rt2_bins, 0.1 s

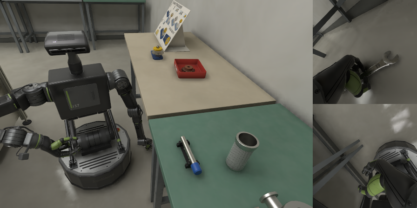R 347 -72 676, -8 100 -4, 13 -3 -99, 36, tips 15 21 124, 24 72 125, 6 72 125, -10 40 66, -22 39 60. L 9 435 0, 1 -1 -100, 67 -74 1, 6, tips 18 -32 106, 19 -61 108, 7 -43 67, -10 -40 59, -21 -40 53. Base. Camera 959 16 1325, -71 35 -61, 41 91 4

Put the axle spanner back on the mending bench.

0 128 128 128 128 128 128 160 128 128 128 128 128 128 128 128 128 128 128 128 128 128 128 128 128 131 128 128 128 255 128 128 128 128 128 128 128 128 128 128 128 128 128 128 128 128 128 128
